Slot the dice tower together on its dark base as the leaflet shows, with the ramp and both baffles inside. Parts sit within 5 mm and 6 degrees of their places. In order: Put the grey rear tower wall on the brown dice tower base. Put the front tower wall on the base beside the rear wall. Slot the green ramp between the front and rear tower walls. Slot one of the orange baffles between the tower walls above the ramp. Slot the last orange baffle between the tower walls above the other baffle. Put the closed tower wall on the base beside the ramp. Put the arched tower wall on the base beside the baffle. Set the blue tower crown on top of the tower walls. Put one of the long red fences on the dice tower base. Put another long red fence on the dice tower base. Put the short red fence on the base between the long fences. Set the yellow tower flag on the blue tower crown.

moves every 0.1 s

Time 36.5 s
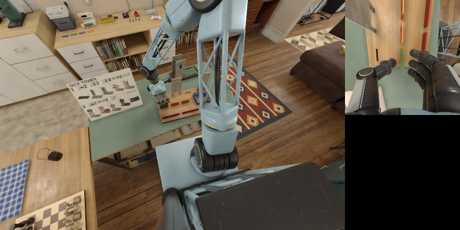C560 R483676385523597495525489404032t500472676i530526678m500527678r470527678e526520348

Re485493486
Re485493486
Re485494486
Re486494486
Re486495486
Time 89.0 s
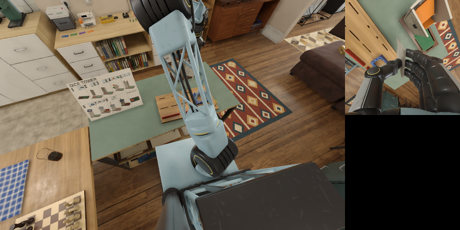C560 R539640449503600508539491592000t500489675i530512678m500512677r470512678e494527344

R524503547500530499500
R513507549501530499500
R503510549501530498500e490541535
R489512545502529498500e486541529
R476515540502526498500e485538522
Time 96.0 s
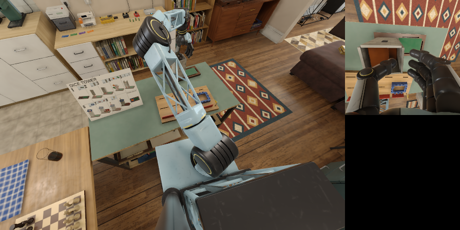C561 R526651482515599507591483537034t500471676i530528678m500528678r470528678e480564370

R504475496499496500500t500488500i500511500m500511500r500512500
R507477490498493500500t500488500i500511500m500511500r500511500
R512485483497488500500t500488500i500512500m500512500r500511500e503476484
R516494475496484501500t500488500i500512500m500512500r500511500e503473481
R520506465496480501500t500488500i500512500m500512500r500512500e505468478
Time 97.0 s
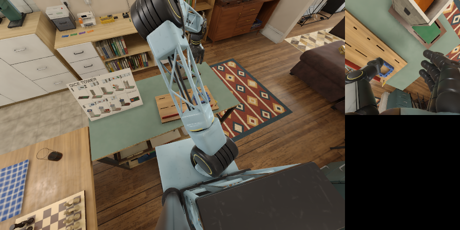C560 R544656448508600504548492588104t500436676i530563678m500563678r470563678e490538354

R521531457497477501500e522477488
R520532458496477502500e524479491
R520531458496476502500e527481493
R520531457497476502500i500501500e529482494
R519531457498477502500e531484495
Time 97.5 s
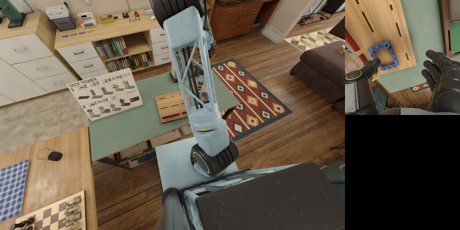C560 R555672423503600502505498600115t500430676i530568678m500568678r470568678e503528351

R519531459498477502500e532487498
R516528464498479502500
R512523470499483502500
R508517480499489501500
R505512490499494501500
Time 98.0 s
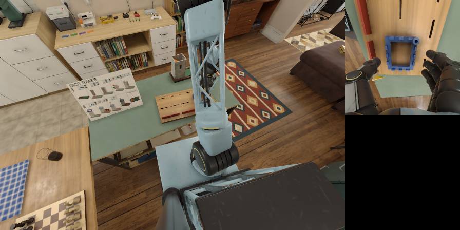C560 R562684407500600500473500596115t500430676i530568678m500568678r470568678e518524352

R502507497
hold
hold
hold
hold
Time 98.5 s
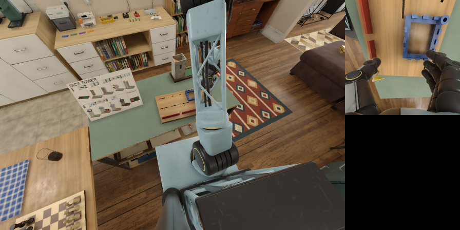C561 R562685406500600500472500596115t500430676i530568678m500568678r470568678e519524353

hold
R496499503
R492496506
R485493510
R480492513
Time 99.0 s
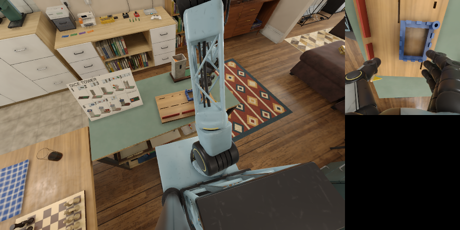C560 R558683409500600500473500596115t500430676i530568678m500568678r470568678e517524352

R478498513
R479506510
R485511507
R492511503e493504502
R497507501e496501500
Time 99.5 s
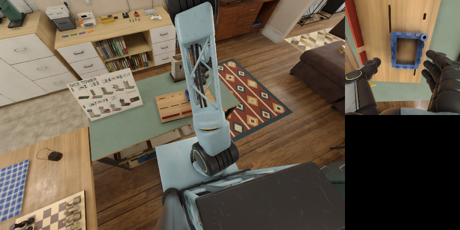C560 R550685413500600500472500596115t500430676i530568678m500568678r470568678e511527353

Re501498498
hold
hold
hold
R496501503
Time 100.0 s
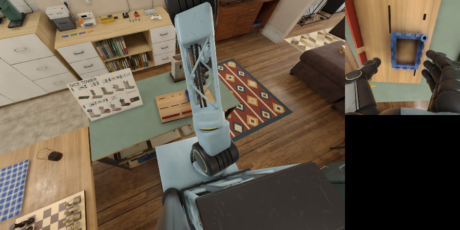C560 R550685413500600500473500596115t500430676i530568678m500568678r470568678e511527353

R492501505
R490502506500501499500
R491502506
R494502504
hold
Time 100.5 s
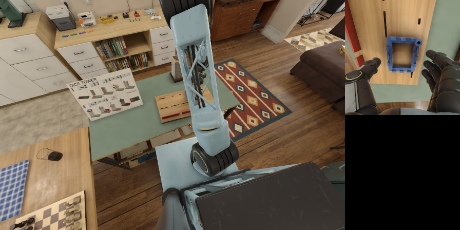C560 R546685415501600500473500596115t500430676i530568678m500568678r470568678e508528353

hold
R500501501
hold
hold
hold
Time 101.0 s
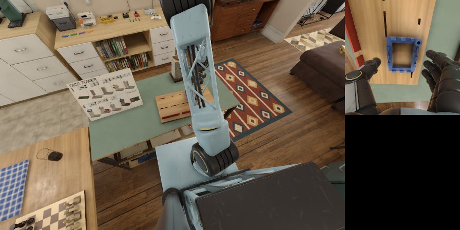C560 R546685415500600500473500596115t500430676i530568678m500568678r470568678e508528353

R500508501
R500516502
R500523502
R500526501
R500523500
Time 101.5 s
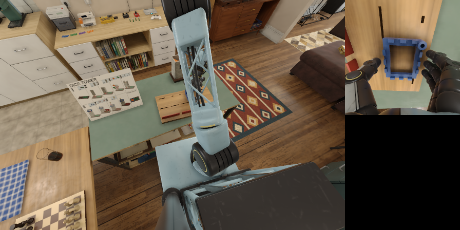C560 R546695415501600500473500596115t500430676i530568678m500568678r470568678e508532358

R499516501
R499508501500500501500
hold
hold
Rt500502500i500499500m500499500r500498500
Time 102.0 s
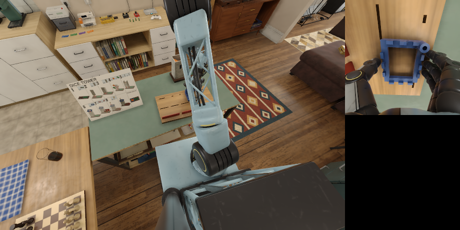C560 R545697415500600500473500596115t500430676i530568678m500568678r470568678e510534361

Rt500505500i500495500m500496500r500495500
Rt500509500i500492500m500492500r500492500
Rt500510500i500490500m500490500r500490500
R500502501t500508500i500490500m500490500r500490500
Rt500506500i500495500m500495500r500495500
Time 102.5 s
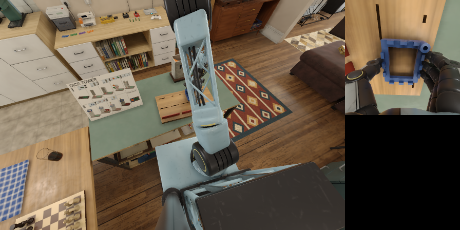C560 R545698415500600500473500596095t500439676i530557678m500557678r470557678e510534361

Rt500494500i500500499m500501500r500499500
Rt500507500i500495500m500495500r500494500
Rt500521499i500488500m500488500r500488500
Rt500532497i500483500m500482499r500483499
Rt500529497m500485499
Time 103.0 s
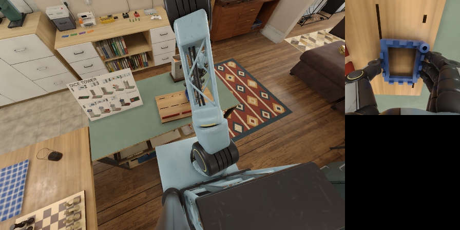C560 R546698415500600500473500596092t500440676i530555678m500555678r470555678e510534361

Rt500530496i500481498m500482498r500481498
Rt500527498i500483499m500483499r500483499
Rt500524498i500484499m500485499r500484499
Rt500522498i500486499m500487499r500486499
R500500501t500520499i500488499m500488499r500487499
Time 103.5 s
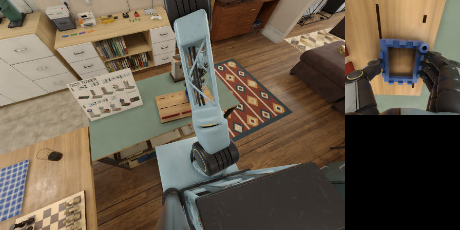C560 R546698415500600500473500596092t500439676i530554678m500554678r470554678e510534361

R500495501t500519499m500489499r500488499
R499487503t500518500i500489500r500489500
R495476509t500517500i500490500m500490500
R491466517m500491500r500490500e488486479
R488456525500499499500t500516500e486486477
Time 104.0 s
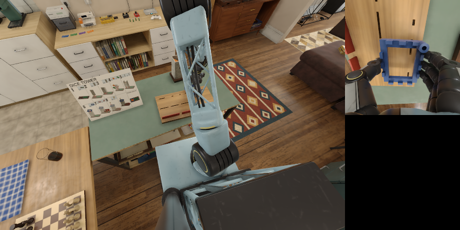C560 R543684420500600500473500596092t500439676i530554678m500554678r470554678e507530355

R485450530499498499500e488486477
R483448534499498500500e492488480
R482450536500498500500e494492485
R480452539500498500500e494495491
R479455542499498500500
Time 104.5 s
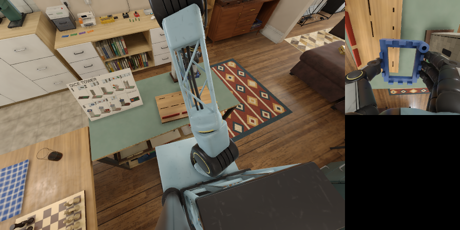C560 R534656439500600500470500595092t500438676i530554678m500554678r470554678e502526347

R477460546499497500500
R476467550500497500500
R473478554500497500500e494521521
R473489557500497500500e493529529
R475502555500497500500e496531531
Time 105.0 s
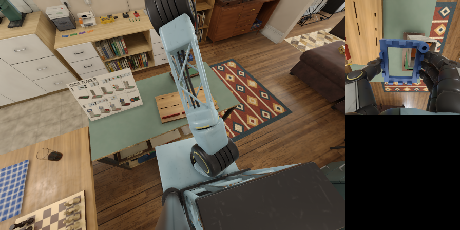C561 R520642466501600499464501593092t500438676i530554678m500554678r470554678e499536358

R479509547e499530529
R486513533501499501500e500522520
R491512520501499501500
R497508509
hold
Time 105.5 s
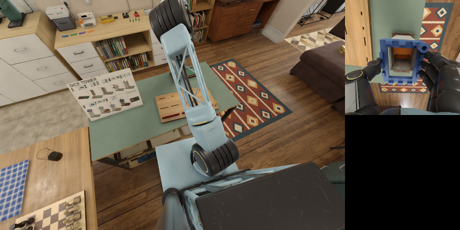C560 R515646478501600499463501593092t500438676i530554678m500554678r470554678e499548369

hold
hold
hold
hold
hold
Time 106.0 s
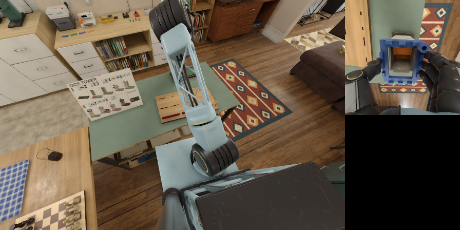C560 R515646478500600500463500593092t500438676i530554678m500554678r470554678e499548369

R499503502
R498505503500500501500
R498506503
R499506503500499501500
R499507502
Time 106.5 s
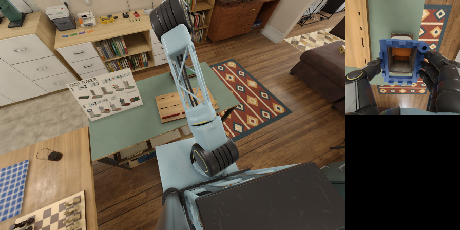C560 R514648479499600500462499592092t500438676i530554678m500554678r470554678e499549370

R500507502
R500507502
R500507501
R500507501
R500506501
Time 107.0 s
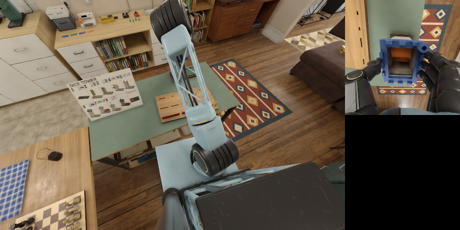C560 R514651479499600500462499592092t500438676i530554678m500554678r470554678e499550371

R500506501
R501507501
R501507500
R500507500
R500505501
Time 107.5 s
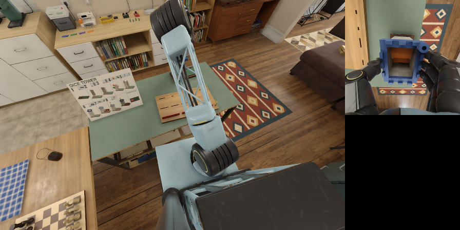C560 R514654479499600500462499592092t500438676i530554678m500554678r470554678e499550371

R500505501
R500505501
hold
R499504501500500500500
hold
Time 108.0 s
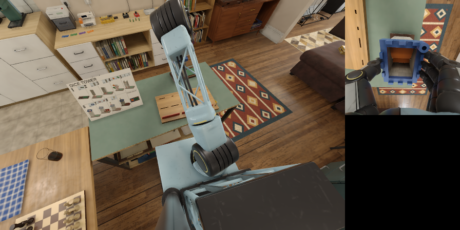C560 R514654479499600500462499592092t500438676i530554678m500554678r470554678e499550371

hold
R500502501
hold
hold
hold
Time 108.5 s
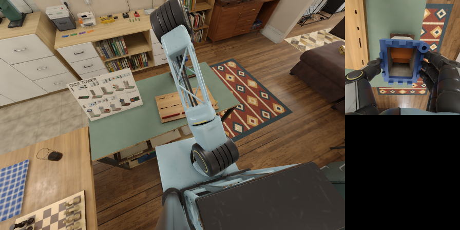C560 R514654478499600500462499592092t500438676i530554678m500554678r470554678e499550371

Rt500511500i500494500m500494500r500494500
Rt500503500i500499500m500499500r500499500
Rt500499500i500501500m500501500r500501500
hold
Rt500499500i500501500m500501500r500501500
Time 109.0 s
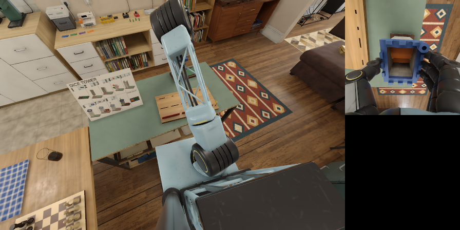C560 R514654478499600500462499592096t500437676i530556678m500556678r470555678e499550371

Rt500499500i500501500m500501500r500501500
Rt500496500i500504500m500504500r500504500
Rt500493500i500509500m500509500r500509500
Rt500494500
Rt500498500
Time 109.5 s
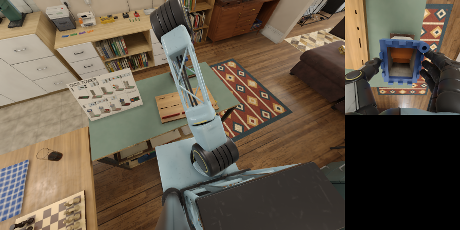C560 R514654478499600500462499592109t500431676i530563678m500563678r470563678e499550371

Rt500501500
Rr500501500
Rt500501500
hold
R500500502
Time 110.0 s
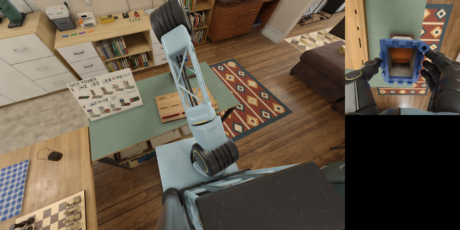C560 R514654478499600500462499592109t500432676i530565678m500565678r470565678e499550371

R499496502
R499491501
R500486501
R500483501
R500485502
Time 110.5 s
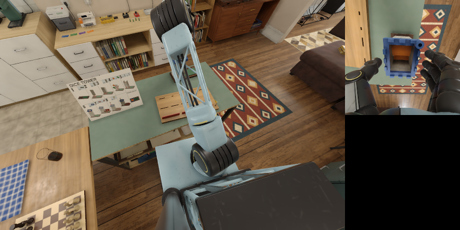C560 R514648479499600501462499592109t500433676i530565678m500565678r470565678e500548369

R500491501
R500497501
hold
hold
hold
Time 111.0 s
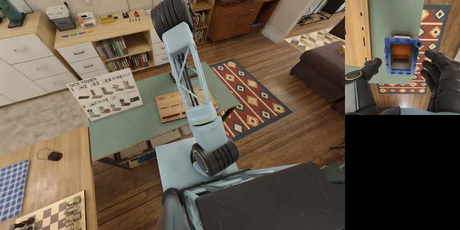C560 R514645478499600500462499592109t500433676i530565678m500565678r470565678e500547369

hold
R499497501t500503500i500498500m500498500r500498500
R499491499500498500500t500506500i500494500m500495500r500494500
R497484491500493499500t500509500i500491500m500491500r500491500
R494481482500487498500t500511500i500489500m500490500r500489500
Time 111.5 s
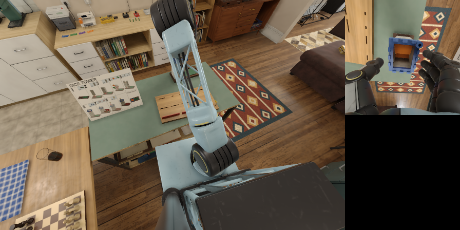C561 R514639475500600501455499589096t500439676i530558678m500558678r470558678e500544366

R490484470499478498500i500489500m500489500r500489500e495469468
R489491461498472497500t500506500i500489500m500489500r500489500e496466463
R489498456498469497500t500505500i500489500m500488500r500489500e499466461
R489504455498468497500t500506500i500488500m500488500r500489500
R490509455497468497500t500509500i500488500m500488500r500488500
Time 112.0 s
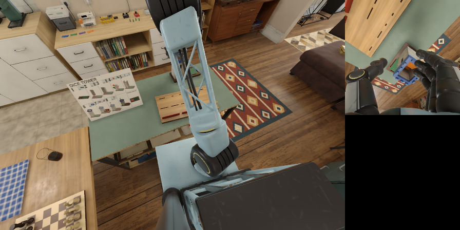C560 R508636453504600500415504553069t500448676i530541678m500541678r470541678e500528349

R490513455496468497500t500511500i500488500m500489500r500488500
R491515456496468497500t500512500i500489500m500489500r500488500
R491517456496468497500t500512500i500495500m500494500r500495500
R491519456496468498500t500512500i500495500m500494500r500495500
R491521456495469498500t500512500e506485475
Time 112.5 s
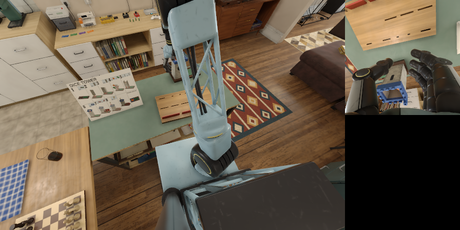C560 R503645428510599498401510494040t500465676i530528678m500528678r470529678e504517334

R492522457495469498500t500507498i500494499m500494499r500494499e504487477
R492523457495469498500t500501500i500499500m500499500r500499500
R493523458494469498500t500502500
R493524458494469498500t500507498i500497499m500497499r500497499
R492526458494470498500t500516496i500492498m500492498r500492498
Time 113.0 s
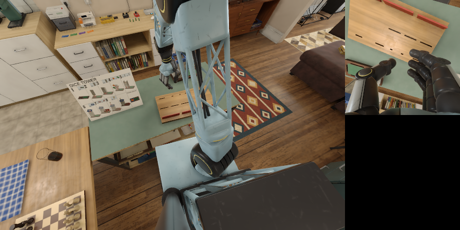C561 R499657404516599497422510438028t500473675i530524677m500524678r470525677e506512325

R492526458493470498500t500499500i500501500m500501500r500501500
R493526458493470498500t500496502
R493527459493470499500
R493527459492469499500e496499494
R494527460492469499500e493500495
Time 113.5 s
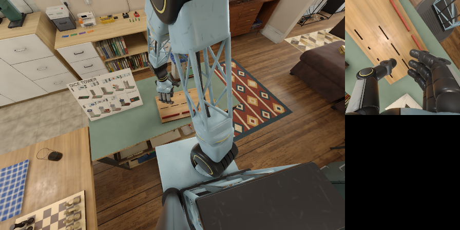C560 R495671381522597495470502405030t500472676i530526678m500526678r470526678e505511323

R493528460492470499500t500499500
R494528461491470499500
R495525466492473499500
R496522472493477500500
R497517481495484500500
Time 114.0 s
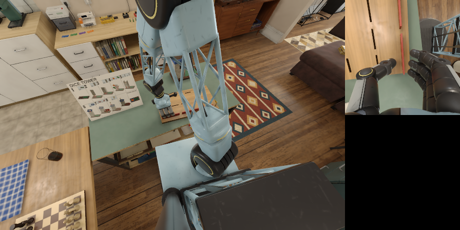C560 R493684362526596494519489403031t500472676i530526678m500526678r470526678e500514325

R499512490496491500500
R499507496
hold
R500501501500500500500
hold
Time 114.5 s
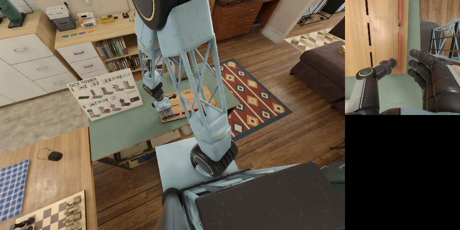C560 R492686360527596494525487404031t500471676i530526678m500526678r470526678e498515326

hold
R499508502t500501500i500499500m500499500r500499500
R497514502t500505500i500496500m500496500r500496500
R497519502
R498521501t500505500i500496500m500496500r500496500
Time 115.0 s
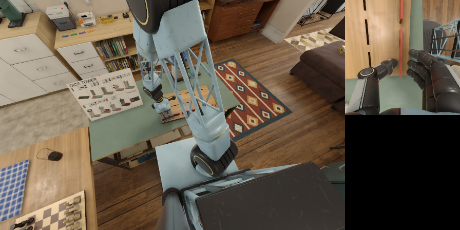C560 R492692361527596493524486404024t500475676i530523678m500523678r470523678e495518330

R499518501t500505500i500496500m500496500r500496500
R500513501t500505500i500496500m500496500r500496500
R500507501t500505500i500496500m500496500r500496500
Rt500505500i500496500m500496500r500496500
Rt500504500i500496500m500496500r500496500
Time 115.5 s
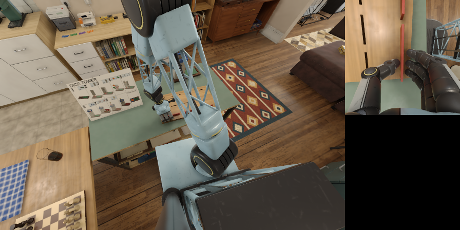C560 R491697361527596493524487404011t500482676i530517678m500517678r470518678e491522333

Rt500505500i500496500m500496500r500496500
Rt500504500i500496500m500495500r500496500
Rt500505500i500496500m500495500r500496500
Rt500499500i500496500m500495500r500495500
Ri500496500m500499500r500495500
